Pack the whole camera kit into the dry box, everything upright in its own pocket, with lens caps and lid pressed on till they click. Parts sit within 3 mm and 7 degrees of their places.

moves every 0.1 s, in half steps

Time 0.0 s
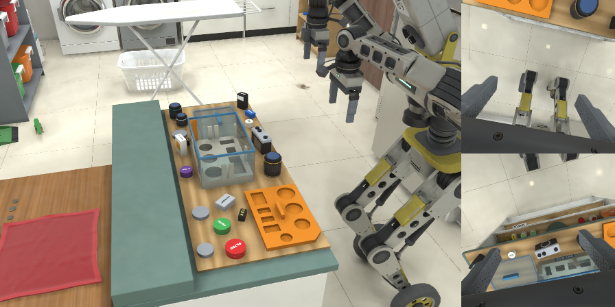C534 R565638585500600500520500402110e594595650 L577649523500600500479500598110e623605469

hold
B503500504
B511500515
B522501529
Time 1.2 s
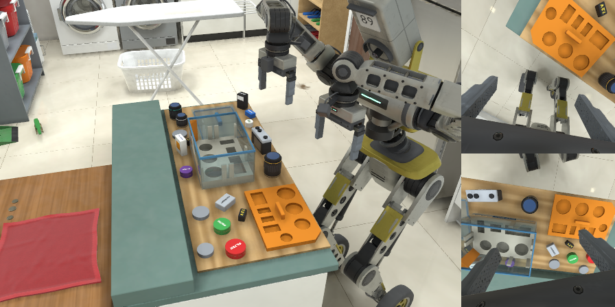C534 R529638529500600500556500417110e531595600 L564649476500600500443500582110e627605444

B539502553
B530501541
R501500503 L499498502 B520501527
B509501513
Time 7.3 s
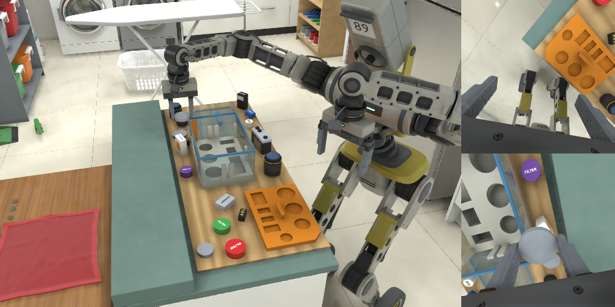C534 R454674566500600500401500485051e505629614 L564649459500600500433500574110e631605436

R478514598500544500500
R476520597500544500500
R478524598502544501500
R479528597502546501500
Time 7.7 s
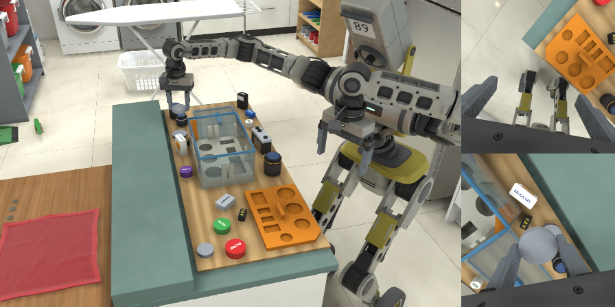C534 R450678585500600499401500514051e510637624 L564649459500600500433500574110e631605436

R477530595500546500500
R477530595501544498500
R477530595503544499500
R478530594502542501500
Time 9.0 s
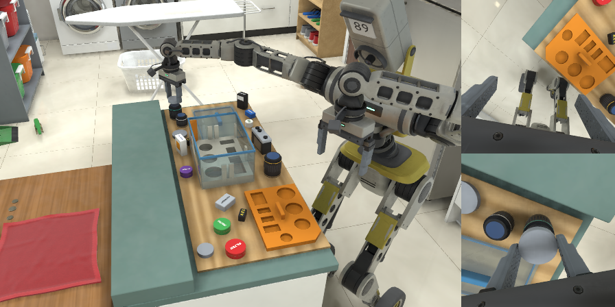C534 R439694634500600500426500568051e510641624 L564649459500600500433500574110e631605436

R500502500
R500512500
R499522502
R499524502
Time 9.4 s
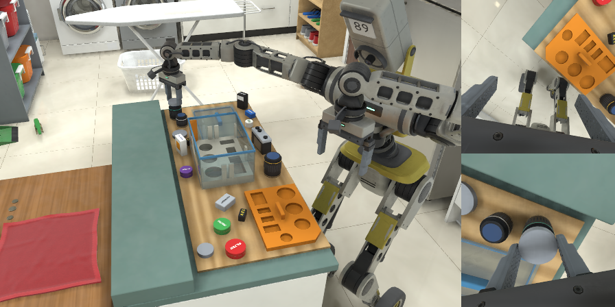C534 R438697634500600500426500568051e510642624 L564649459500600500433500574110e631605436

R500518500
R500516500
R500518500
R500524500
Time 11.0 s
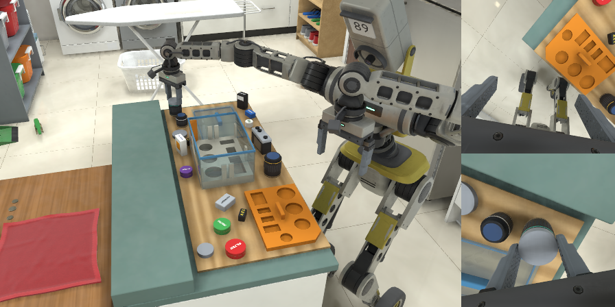C534 R439696634500600500427500568051e510642625 L564649459500600500433500574110e631605436

R503448492
R509428479
R515420467
R524424449
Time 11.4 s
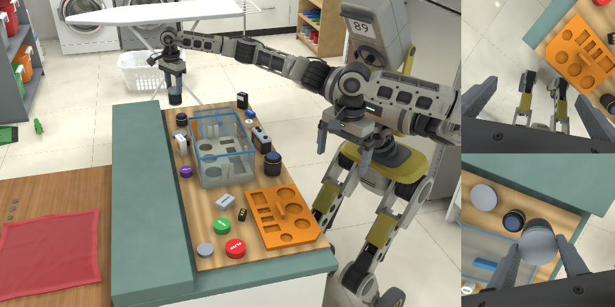C534 R441680629500600500427500568051e511640626 L564649459500600500433500574110e631605436

R530436433
R535452422
R539466416
R539474413
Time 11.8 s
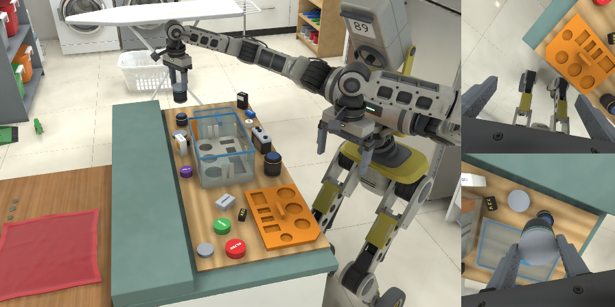C534 R449670612499600500427499568051e514642629 L564649459500600500433500574110e631605436

R540478411
R541482410
R542484408
R540486407
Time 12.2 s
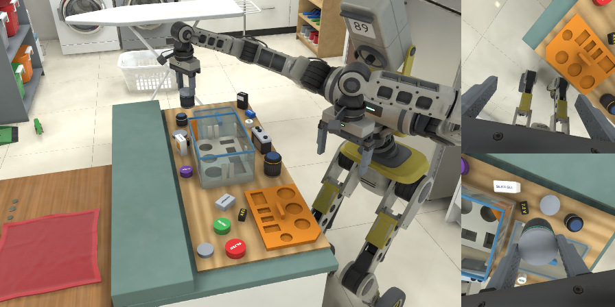C534 R458666592499600500427499568051e513641628 L564649459500600500433500574110e631605436

R540488407
R540492407
R540496407e487476479
R540500407e485474476
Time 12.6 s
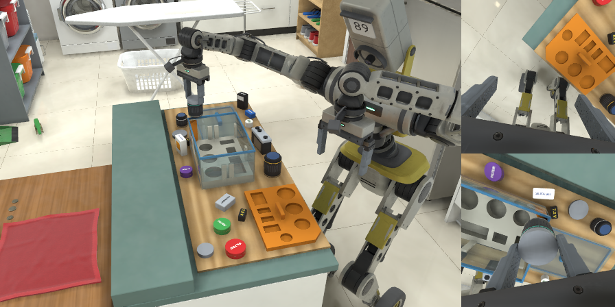C534 R465664575499600500427499568051e510637624 L564649459500600500433500574110e631605436

R540502407e482472469
R541506410e481470463
R538504415
R532502430
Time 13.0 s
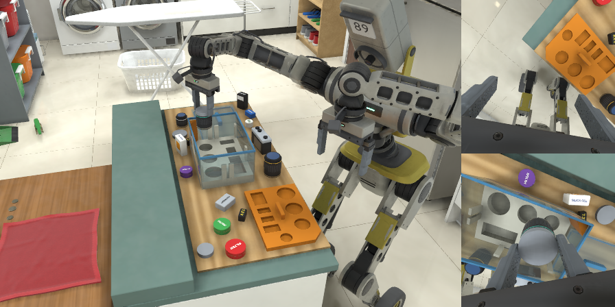C534 R475665553500600500427500568051e506631617 L564649459500600500433500574110e631605436

R523502451
R512502474
hold
hold
R500498500
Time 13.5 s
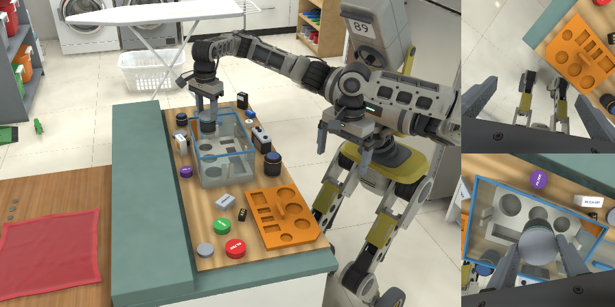C534 R477666549500600500427500568051e505629613 L564649459500600500433500574110e631605436

R498502499
R498522499
R500546500
R501568503
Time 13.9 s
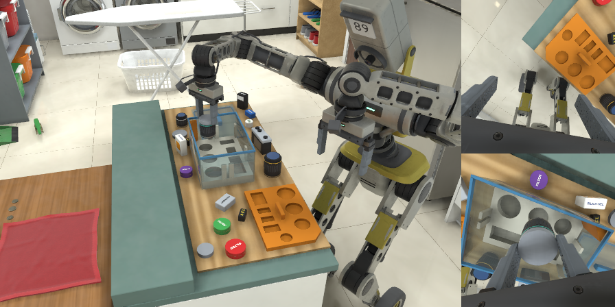C534 R477671549500600500427500568051e505630614 L564649459500600500433500574110e631605436

R499582502
R500584500
R501574498
R500556500
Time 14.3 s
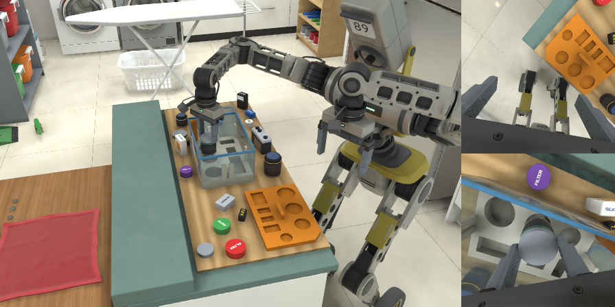C534 R477689549500600500427500568051e505636615 L564649459500600500433500574110e631605436

R500540500e500500500
R502530501
R502524501
R500526500
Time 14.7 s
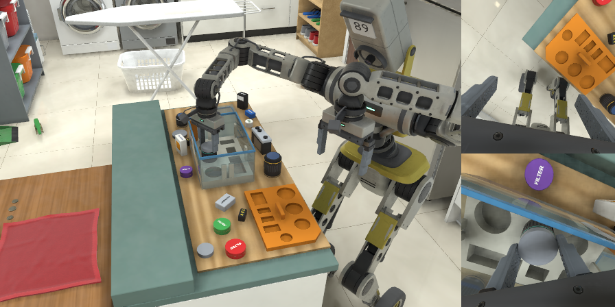C534 R477696549500600500427500568051e505637615 L564649459500600500433500574110e631605436

R498522499
R500512500
hold
hold
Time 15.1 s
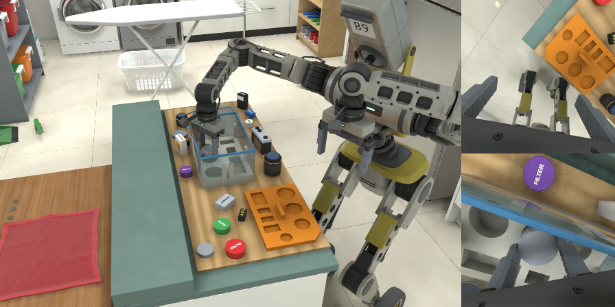C534 R477700549500600500427500568051e504637615 L564649459500600500433500574110e631605436

R500502500500500500510
R500502500500500500508
R500496500
R500472500
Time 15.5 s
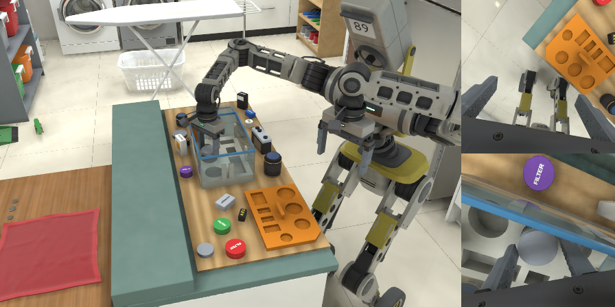C534 R477700549500600500427500568059e504637615 L564649459500600500433500574110e631605436

R500444500
R500420500
R500408500
R500420500
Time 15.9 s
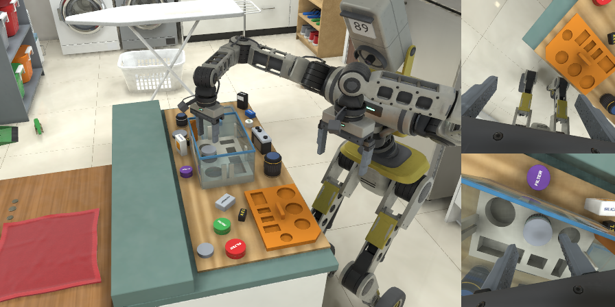C534 R477683549500600500427500568059e505634615 L564649459500600500433500574110e631605436

R500442500
R500470500
R500490500
hold
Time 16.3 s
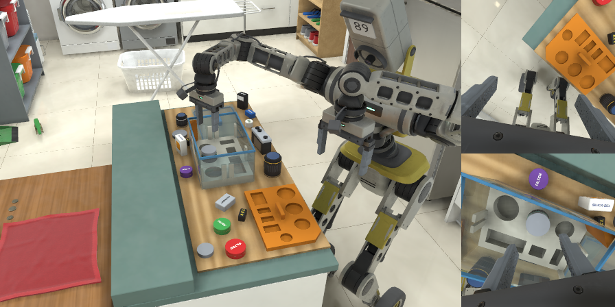C534 R477675549500600500427500568059e505632615 L564649459500600500433500574110e631605436

hold
B499500502
B499500508
B500500517
B501500527
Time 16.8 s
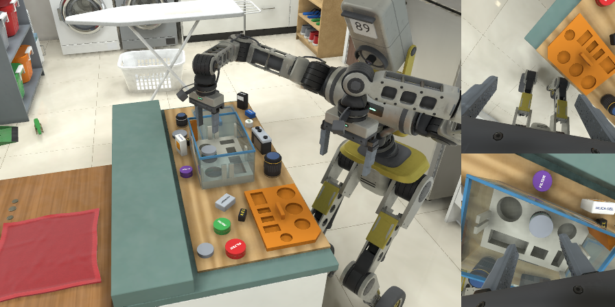C534 R477675547500600500425500567059e503632612 L565649459500600500431500573110e634605436

R501500498 B500500536
R501500498 L501500498 B500500544
L503500499 B500500551
R499500497 B500500558
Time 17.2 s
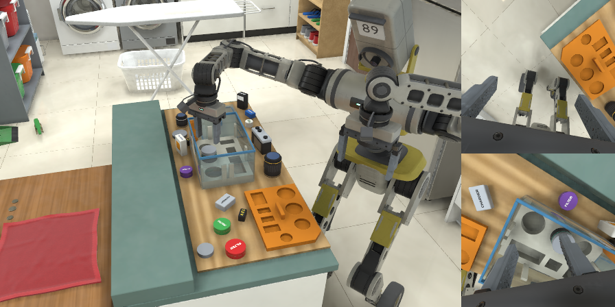C534 R479675527500600500417500556059e495632596 L578649452500600500422500563110e648605439

B500500564
B500500569
B500500574
B500500577
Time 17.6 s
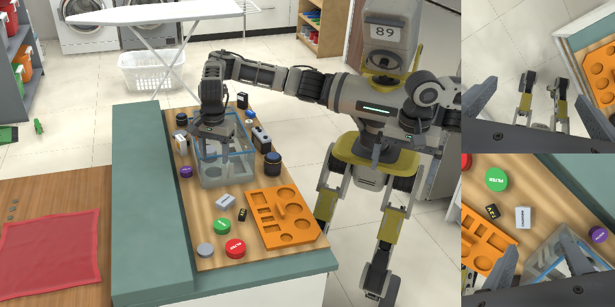C534 R486675498500600500407500537059e488632570 L599649447500600500411500545110e670605449

B500500579
B500500580
B500500580
B500500578
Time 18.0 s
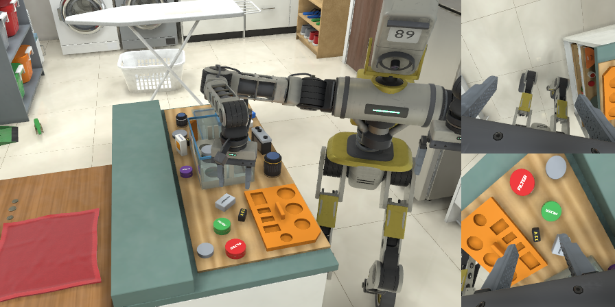C534 R501675468500600500401500513059e486632538 L624649446500600500402500522110e692605465

B500500576
B500500573
B500500569
B500500564
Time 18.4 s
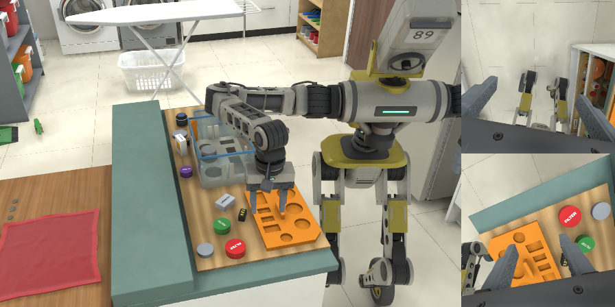C534 R522675445500600500400500490059e491632509 L646649450500600500400500499110e709605484

B500500558
B500500551
B500500544
B500500535
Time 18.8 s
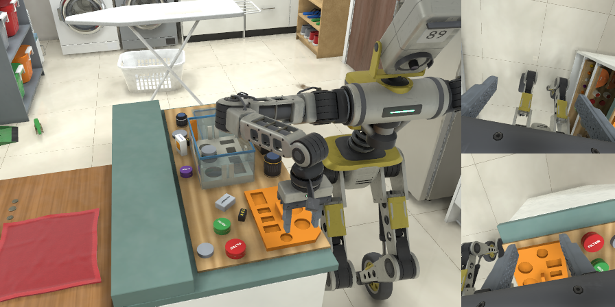C534 R539675431500600500403500475059e499632489 L661649456500600500401500483110e717605500

R499500502 B500500526
B500500517
R497500501 L498500499 B500500509
B505500502
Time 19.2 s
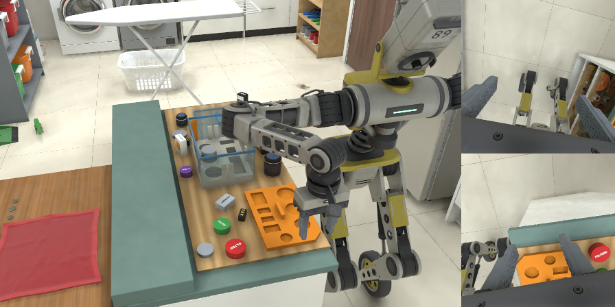C534 R546675427500600500405500469059e502632483 L666649459500600500403500477110e720605506

B515500500
B522500500
B519500500
B508500498
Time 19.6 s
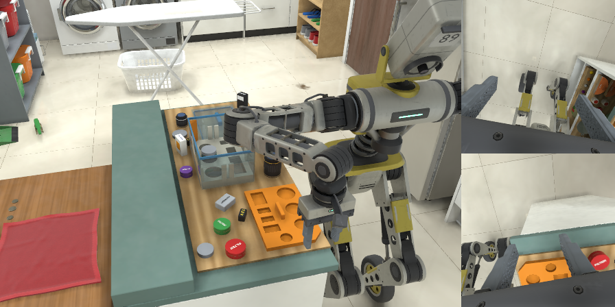C534 R548676419500600500405500469059e504632476 L668649451500600500403500477110e721605499

B500500491
B498500480
R497500501 L498500499 B499500469
B500500459
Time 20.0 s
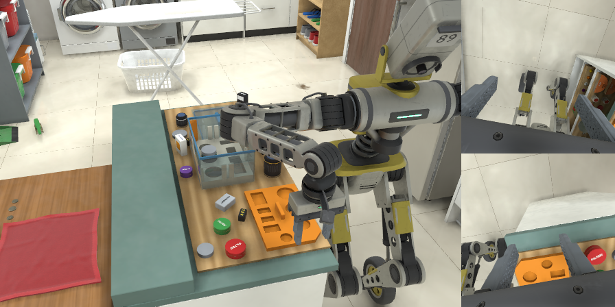C534 R543675423500600500404500473059e500632482 L664649450500600500402500481110e719605493

B500500450
B500500442
R499500502 L498500499 B500500435
B500500429
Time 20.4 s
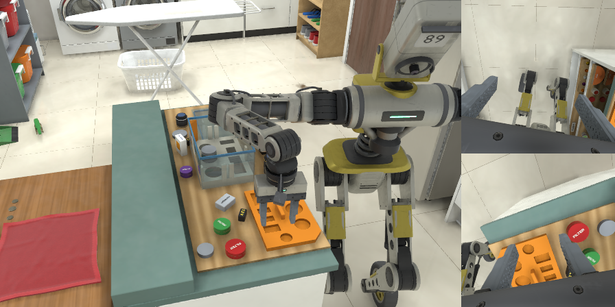C534 R522675439500600500400500492059e492632504 L646649442500600500400500500110e709605476

B500500426
B500500424
B500500423
B500500423
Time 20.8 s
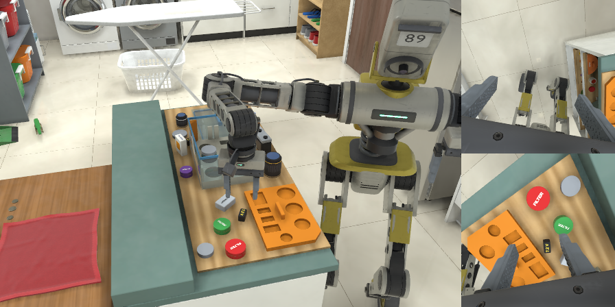C534 R501675464500600500401500515059e487633534 L623649438500600500403500523110e692605456

B500500426
B500500430
B500500436
B500500443
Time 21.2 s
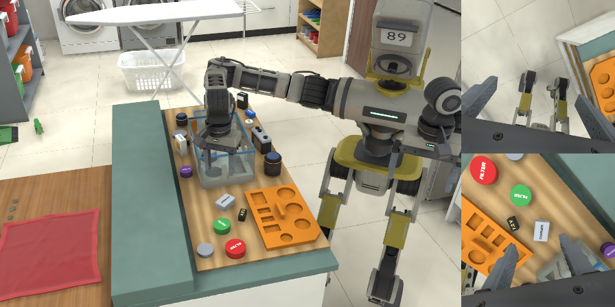C534 R488675491500600500407500536059e489633562 L601649439500600500410500544110e672605442

B500500451
B500500461
R501500498 L502500501 B500500471
B500500481
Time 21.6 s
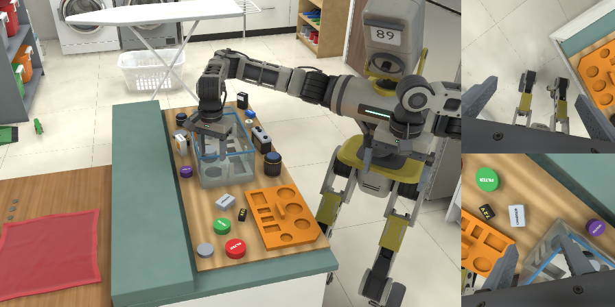C534 R483675508500600500412500547059e493632578 L588649442500600500416500555110e659605436

hold
R499500497 L501500498
hold
hold
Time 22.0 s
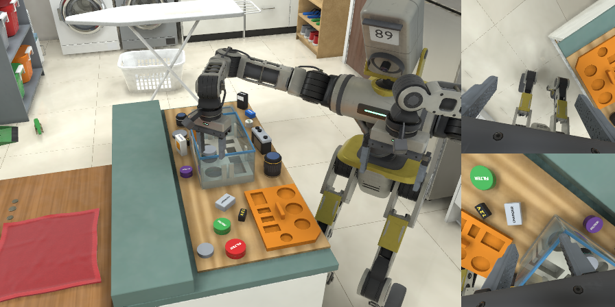C534 R482675509500600500413500549059e493632579 L587649443500600500417500556110e658605435

hold
R498512477500502500505
R498524453500506500500
R496534430500516500500
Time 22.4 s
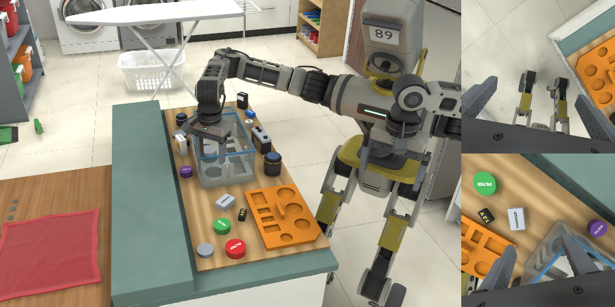C534 R482677505500600500413500550064e493631575 L587649443500600500417500556110e658605435

R495540417500524500500
R494544412500530500500
R493546409498532499500
R493546409497532501500
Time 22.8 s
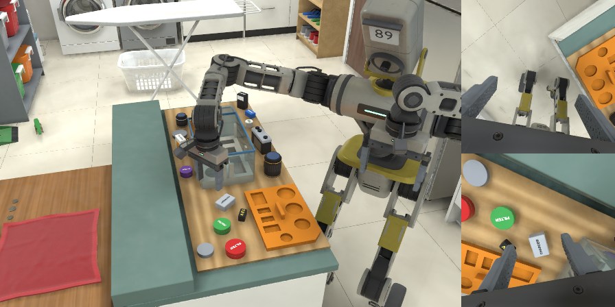C534 R481687485501600500426500567064e491630556 L587649443500600500417500556110e658605435

R493544409499532502500e512504407
R493544409499532502500
R495542410499532502500
R494544412500530500500
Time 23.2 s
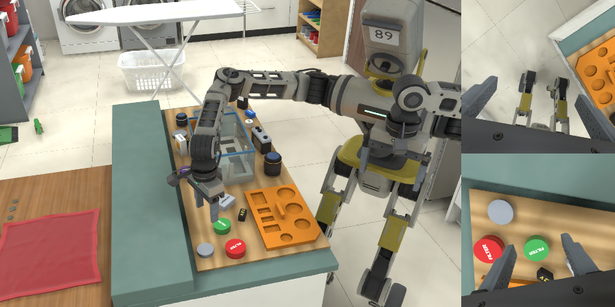C534 R480696468500600500442500581064e495633535 L587649443500600500417500556110e658605435

R493542416497526501500
R495534432497516501500
R494522451499508502500
R497510472
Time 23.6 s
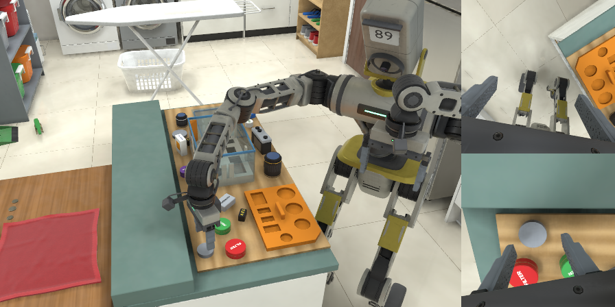C534 R479705450500600500456500590064e503640517 L587649443500600500417500556110e658605435

hold
hold
R499500502
hold
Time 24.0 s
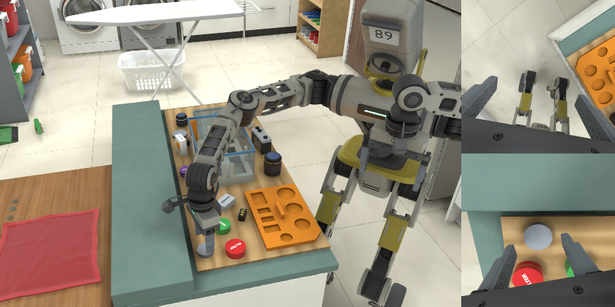C534 R479705449500600500456500590064e504641516 L587649443500600500417500556110e658605435

R500504500
R500520500
R501538498
R501540498
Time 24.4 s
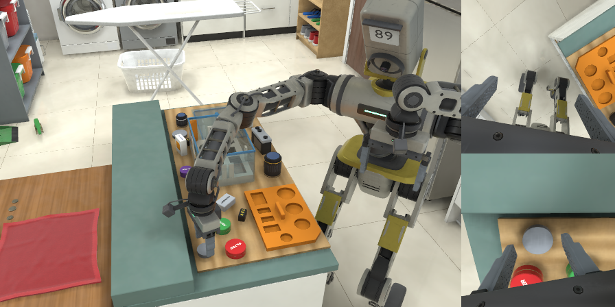C534 R479710449500600500456500590064e504643516 L587649443500600500417500556110e658605435

R500532500
R499518502
hold
hold
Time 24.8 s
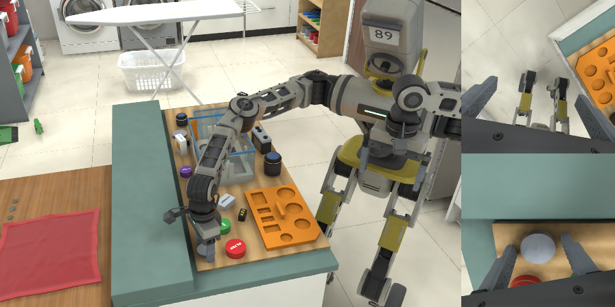C534 R479714449500600500456500590064e504645515 L587649443500600500417500556110e658605435

R500500500500500500468
hold
hold
hold
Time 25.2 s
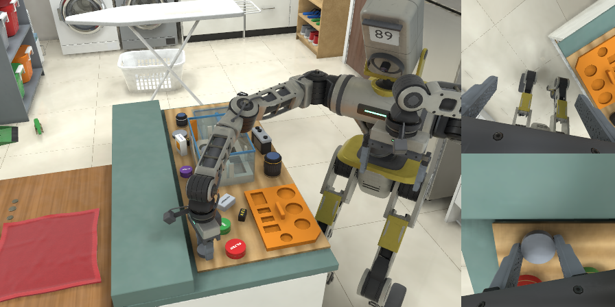C534 R479714449500600500456500590045e504645515 L587649443500600500417500556110e658605435

R500496500
R500474500
R500446500
R502420501
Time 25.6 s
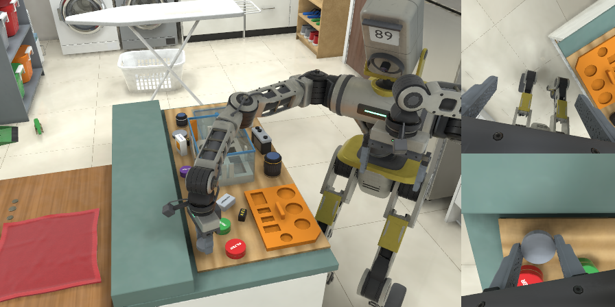C534 R479708449500600500456500590045e504642516 L587649443500600500417500556110e658605435

R499406504
R496402517
R495406533
R491420557
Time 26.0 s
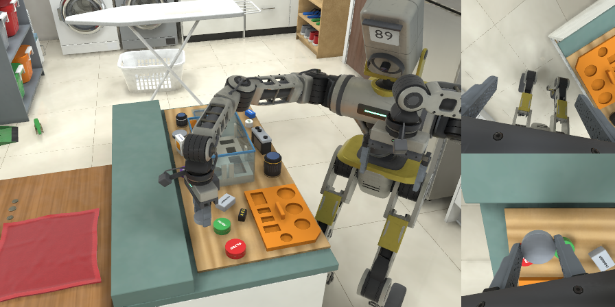C534 R478685454500600500456500590045e502631521 L587649443500600500417500556110e658605435

R485438577
R483462590e468470592
R482480599e471480598
R483490602
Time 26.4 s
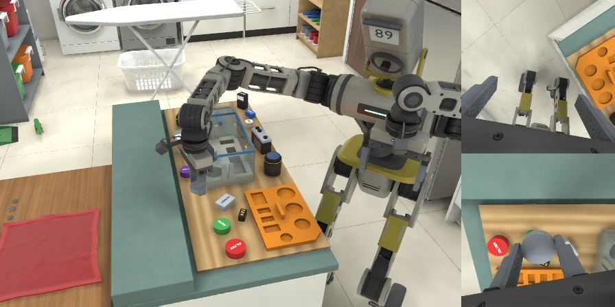C534 R474677475500600499456500590045e495625541 L587649443500600500417500556110e658605435

R480496602
R480496602
R483496602
R481496600
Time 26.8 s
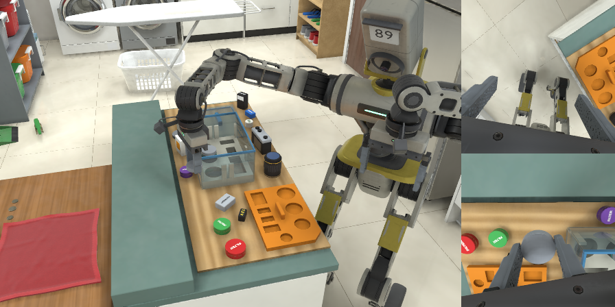C534 R470676497500600499456500590045e492627563 L587649443500600500417500556110e658605435

R480496602
R480496602
R481496600
R483496602
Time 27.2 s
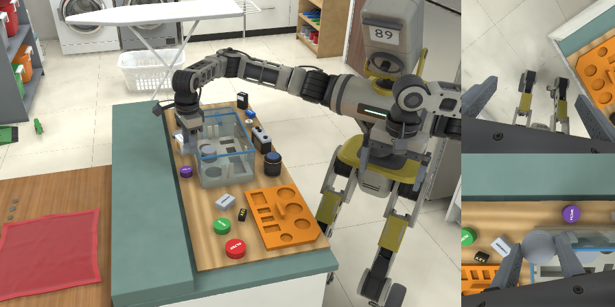C534 R465675519500600499456500590045e494634582 L587649443500600500417500556110e658605435

R483496602
R481494600
R481496600
R481496600
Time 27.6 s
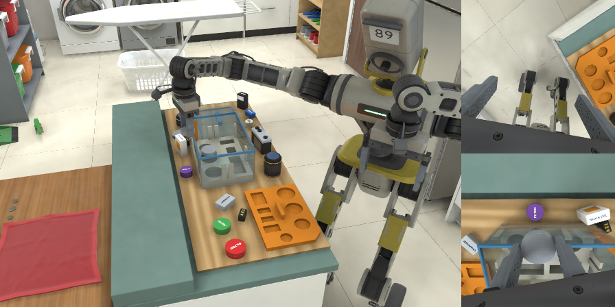C534 R462674539500600499456501590045e499643596 L587649443500600500417500556110e658605435

R481496598
R483496583
R487498566e517512526
R487496559e517500526
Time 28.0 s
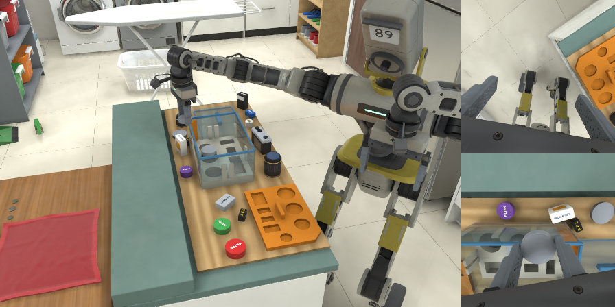C534 R458673559500600500456500590045e504649604 L587649443500600500417500556110e658605435

R486498568e520496528
R484502585e527500532
R483510597e532498535 Le499498502
R482518599e533492537
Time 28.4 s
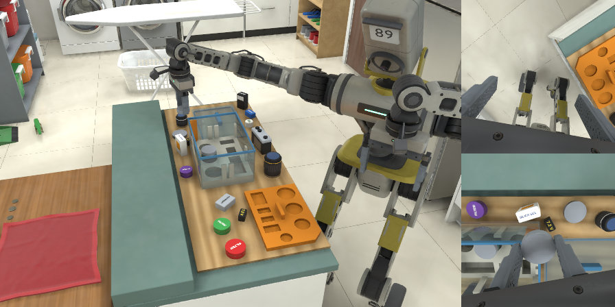C534 R455674576500600500456501590045e510649611 L587649443500600500417500556110e658605435

R482526596e534484535
R483534594e533476529 Le499498502
R484544593e529478524
R485550588
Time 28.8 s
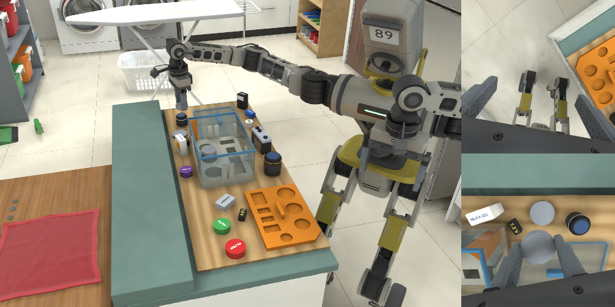C534 R451682597500600500456500590045e517645618 L587649443500600500417500556110e658605436

R483554583
R485558581
R487552573
R490538555
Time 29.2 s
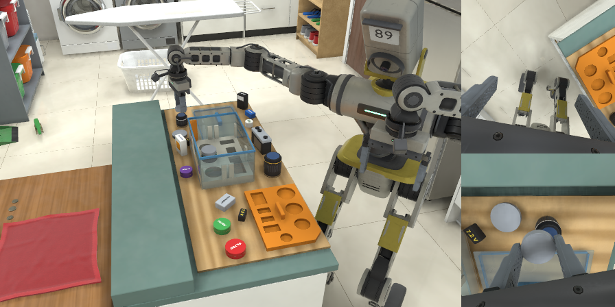C534 R447695616500600499456501590045e519645619 L587649443500600500417500556110e658605436

R495524533
R498510513
hold
hold
hold
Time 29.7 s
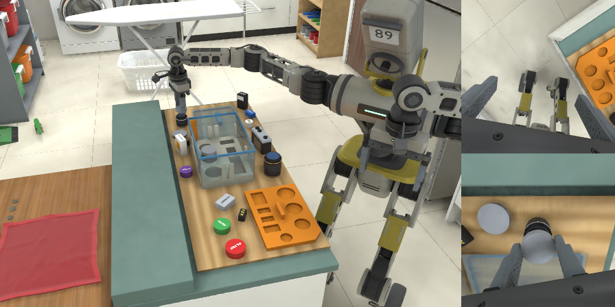C534 R447697619500600500456500590045e519645619 L587649443500600500417500556110e658605436

hold
hold
R499500497
hold
R498500499
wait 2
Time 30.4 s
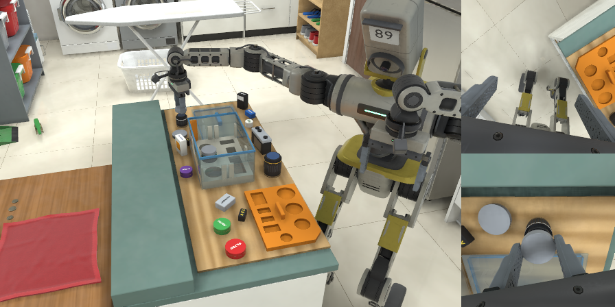C534 R446697618500600500456500590045e518645619 L587649443500600500417500556110e658605436

R500514500
R500526500
R500526500
R500520500
